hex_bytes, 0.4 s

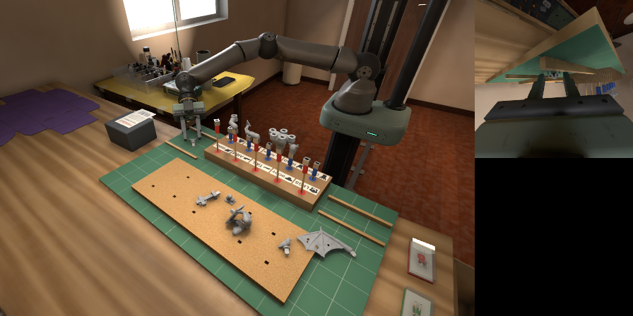R -153 463 719, 17 54 -82, 98 -2 19, 37. Base. Camera 491, 0 61 79, 100 0 0

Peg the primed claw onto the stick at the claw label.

7FE7FD815800800800B1C800800800
